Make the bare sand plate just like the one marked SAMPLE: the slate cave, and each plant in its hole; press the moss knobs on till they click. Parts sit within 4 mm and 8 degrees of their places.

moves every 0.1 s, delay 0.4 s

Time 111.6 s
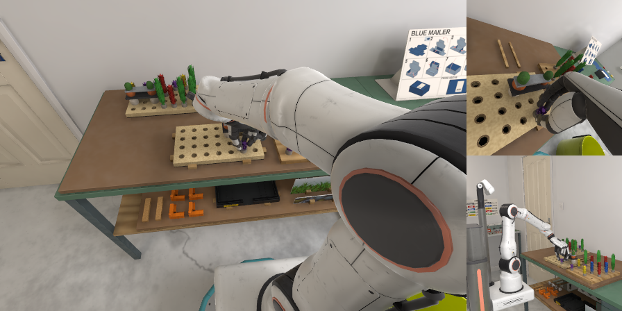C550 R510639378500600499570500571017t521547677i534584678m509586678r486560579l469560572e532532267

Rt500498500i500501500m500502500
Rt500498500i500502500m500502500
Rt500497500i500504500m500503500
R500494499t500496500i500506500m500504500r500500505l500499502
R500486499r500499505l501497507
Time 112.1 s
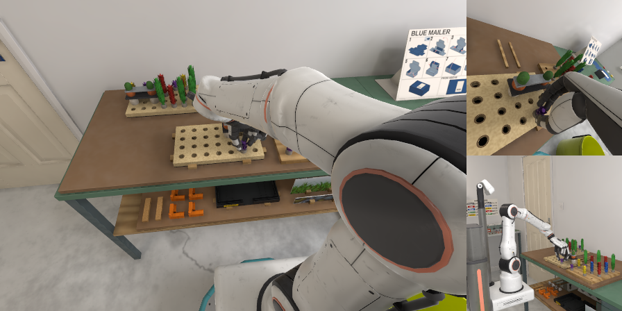C550 R510638378500600499570500571020t521545677i534586678m509587678r486560579l469560572e532532267

R506481499r500498510l501498505
R516482499l501498507
R530484499i499500500r500499506l500500504
R544488499l500500504
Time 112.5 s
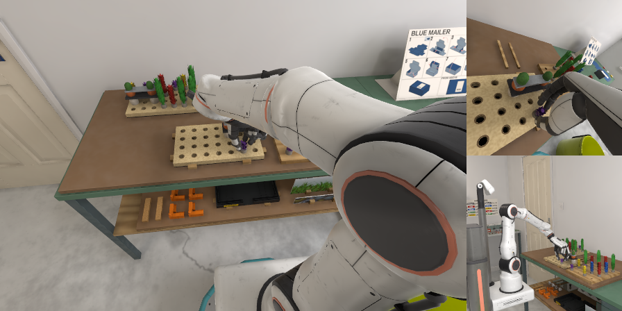C550 R510636378500600500570500571029t521541677i534592678m509592678r486559583l469558575e532532265

R552490499r500500503
R556491498l501500502
R554493498
R548496498l501499501
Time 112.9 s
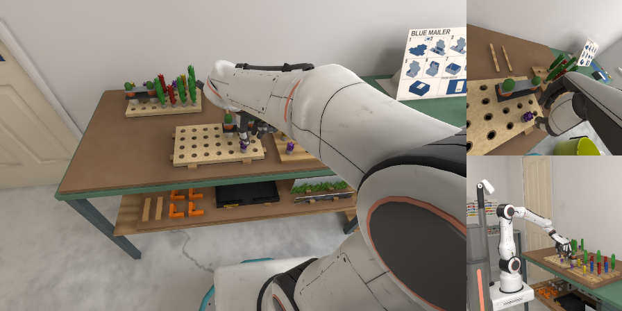C550 R521629378500600499570501572030t521541677i534592678m509592678r486557591l469557581e535532259

R536501499l500499501
R522507499
R511510500
R503509500
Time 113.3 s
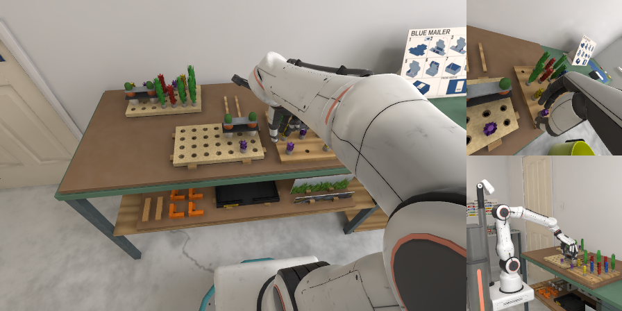C550 R544626377499600499570502572030t521541677i533592678m509592678r486557593l470557583e535533252

R500505500l501500501
R500503499
hold
hold
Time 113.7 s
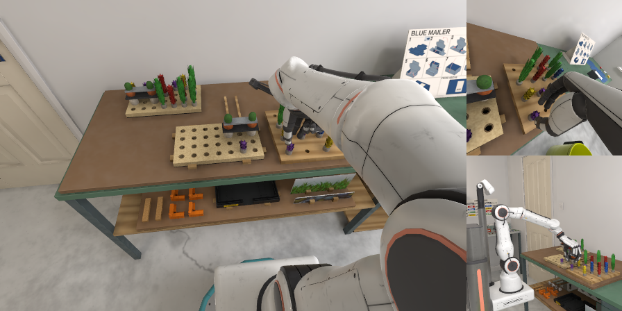C550 R550630376499600499570501572030t521541677i533592678m509592678r486557593l469556584e534533252

hold
R500503499
R500509498501501499500t500501500i500499500
R500513498t500506500i500495500m500495500
